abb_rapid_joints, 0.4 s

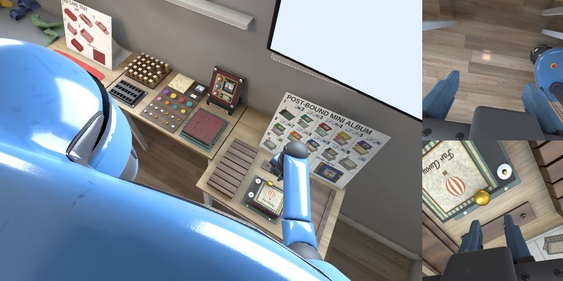R joints -23 12 82 0 -94 -136, 474 -46 106, 0 0 -100, 35 94 0, 34. L joints 70 27 76 0 -103 -70, 258 698 200, 0 0 -100, 0 -100 0, 94. Torso joints 831. Base. Camera 85 35 938, 40 25 -88, 54 -84 0
T_ROB_R: MoveAbsJ [-23.3,11.6,81.9,-0.1,-93.6,-136.2], vmax, fine, tool0;
T_ROB_R: g_MoveTo 34.0;
T_ROB_L: MoveAbsJ [69.8,26.8,76.3,0.0,-103.1,-69.8], vmax, fine, tool0;
T_ROB_L: g_MoveTo 94.0;
Set_torso [830.9];
Set_base [0.0,0.0,0.0];

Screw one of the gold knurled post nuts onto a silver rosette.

T_ROB_R: MoveAbsJ [-25.5,7.0,84.7,-0.1,-91.7,-134.0], vmax, fine, tool0;
T_ROB_L: MoveAbsJ [69.7,26.8,76.2,0.0,-103.1,-69.7], vmax, fine, tool0;
Set_base [0.1,0.0,0.0];
